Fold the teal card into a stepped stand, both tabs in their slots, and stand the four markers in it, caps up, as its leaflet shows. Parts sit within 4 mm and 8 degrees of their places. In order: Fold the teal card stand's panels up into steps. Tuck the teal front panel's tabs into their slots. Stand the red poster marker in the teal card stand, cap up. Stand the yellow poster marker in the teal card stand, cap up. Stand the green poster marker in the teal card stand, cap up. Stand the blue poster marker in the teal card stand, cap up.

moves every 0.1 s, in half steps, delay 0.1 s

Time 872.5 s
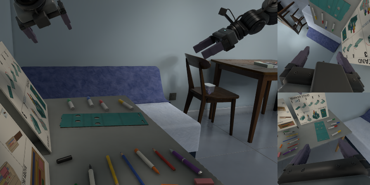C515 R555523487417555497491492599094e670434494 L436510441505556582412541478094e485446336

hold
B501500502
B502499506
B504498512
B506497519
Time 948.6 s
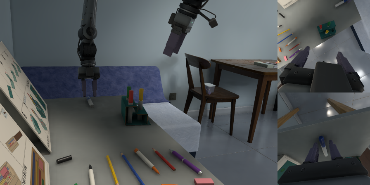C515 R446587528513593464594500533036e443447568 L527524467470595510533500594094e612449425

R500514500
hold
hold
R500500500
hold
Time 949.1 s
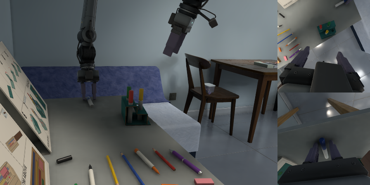C515 R446588528513593464594500533036e443449567 L527524468470595510533500594094e612449425

hold
hold
hold
hold
R500496500
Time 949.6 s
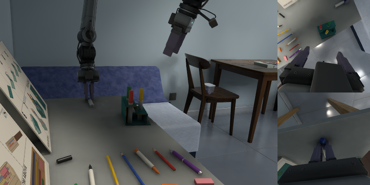C515 R446588528513593464594500533015e443449567 L527524468470595510533500594094e612449425

R500472500
R500442500502502498500
R506410498506508494500
R518390490512518486500
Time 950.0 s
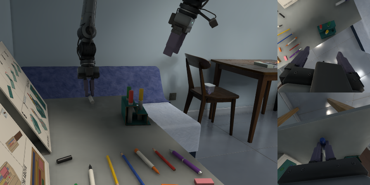C515 R447580528513593466595498532015e441438572 L527524468470595510533500594094e612449425

R538394480522534472500
R554410470532548458500
R564436465538556452500
R568458463542560450500
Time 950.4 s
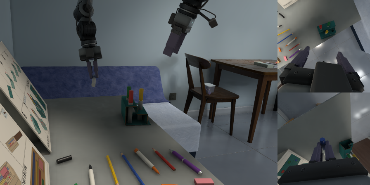C515 R456558523527594478596473501015e439427575 L527524468470595510533500594094e612449425

R570470463542560448500e480540470
R568474461542560448500
R566474461544560450500
R570472459544560448500
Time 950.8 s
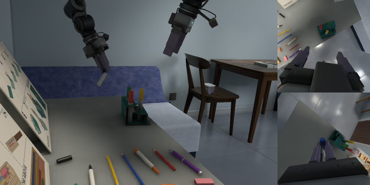C515 R470551515554584488569449449015e436436569 L527524468470595510533500594094e612449425

R568472457542560448500
R564472455542562450500
R564472455542560450500
R564472455542560450500
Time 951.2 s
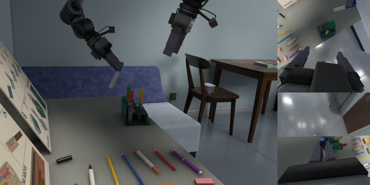C515 R485545505575563481516455412015e437444565 L527524468470595510533500594094e612449425

R562470453542560450500
R558476455540560452500
R546506462534550460500
R534536472524536472500
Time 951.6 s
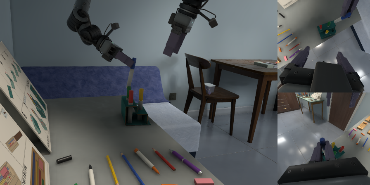C515 R498540495583542462464488408015e443450565 L527524468470595510533500594094e612449425

R518546484514518486500e514536480
R506542496506506496500
R498528500
hold
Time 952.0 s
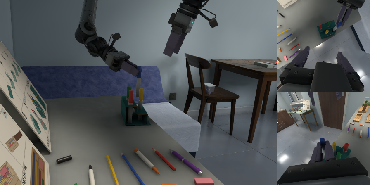C515 R501549492581537455452501413015e445457561 L527524467470595510533500594094e612449425

R500502500
hold
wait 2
R500502500500500500507
R500508500
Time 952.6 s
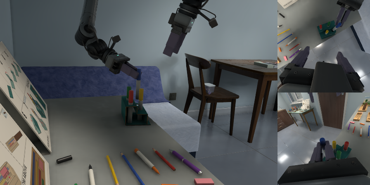C515 R502549492581537455452500412015e445457561 L527524468470595510533500594094e612449425

R500510500
R500510500
R500512500
R502512500
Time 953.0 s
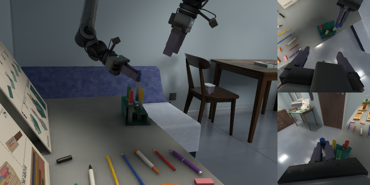C515 R502552492581537455452500412015e446459560 L527524468470595510533500594094e612449425

R500512500
R500512500
R500510498
R500510498
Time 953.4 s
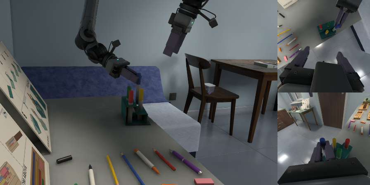C515 R502554492581537455452500412015e446460558 L527524468470595510533500594094e612449425

R500512500
R500512502
R500510500
R500508500
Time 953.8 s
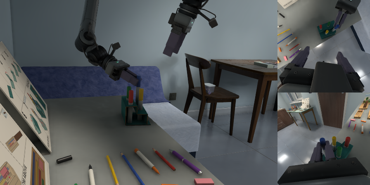C515 R502557492581537455452500412015e446462557 L527524468470595510533500594094e612449425

hold
hold
R500518500
R500536500
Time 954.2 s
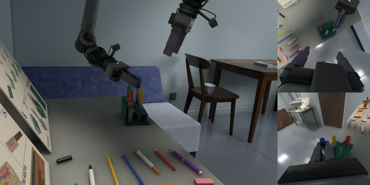C515 R502558492581537455452500412015e447463555 L527524468470595510533500594094e612449425

R502538500
R502530500500500500517
R500516500
R498506500
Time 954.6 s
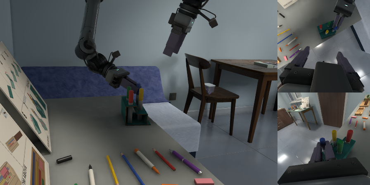C515 R502565492581537455452500412015e448468551 L527524468470595510533500594094e612449425

hold
hold
hold
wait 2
R498498502
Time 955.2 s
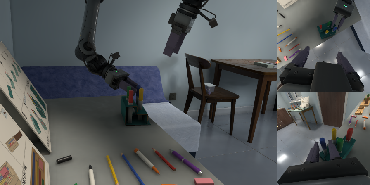C515 R502566492581537455452500412032e448468551 L527524468470595510533500594094e612449425

R484492510
R466482520500500502528
R454466540504500510500
R455452560512500520500
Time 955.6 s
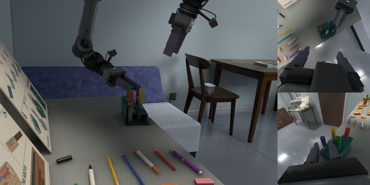C515 R495561497580540456452500412032e445462556 L527524467470595510533500594094e612449425

R479444576520500534500
R503440580524500546500
R513438578526500550500
R511440570524500546500
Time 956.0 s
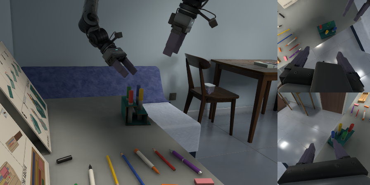C515 R494549514562570466452500412060e445435576 L527524468470595510534500594094e612449425

R510452550518500534500
R508468532512500522500
R504486514
hold
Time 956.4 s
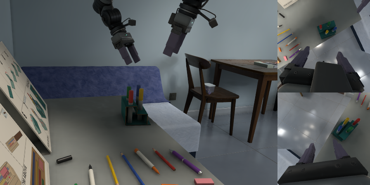C515 R495541522548584474452500412060e444421580 L527524468470595510533500594094e612449425

R500500500500500500500
hold
hold
hold
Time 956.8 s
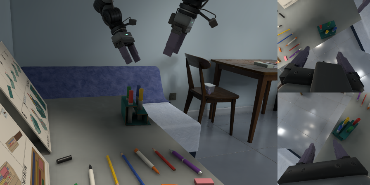C515 R495541522548584474452500412060e444421580 L527524468470595510533500594094e612449425

hold
hold
hold
hold
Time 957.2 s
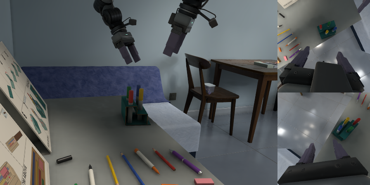C515 R495541522548584474452500412060e444421580 L527524468470595510533500594094e612449425

done
